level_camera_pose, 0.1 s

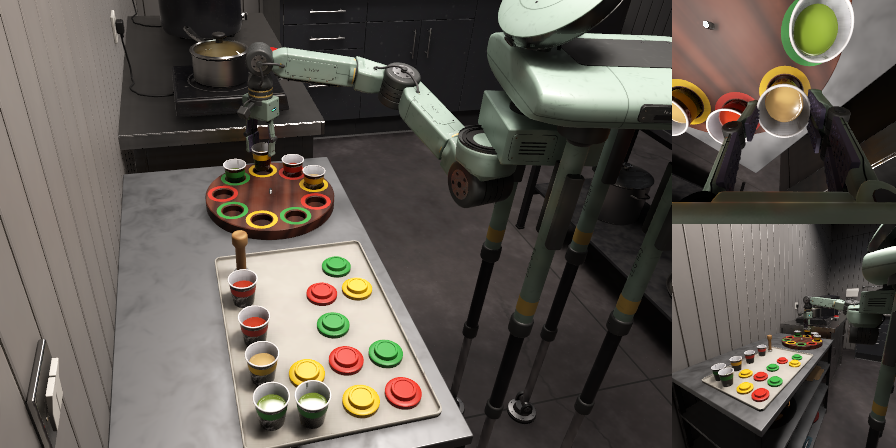R -169 749 1440, 0 100 -1, -85 0 52, 50. Base. Camera 1657, 3 57 82, 100 -5 0
R458687610500600499415500552050 B500500500

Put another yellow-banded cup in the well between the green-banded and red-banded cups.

R458688611500600500416500554046
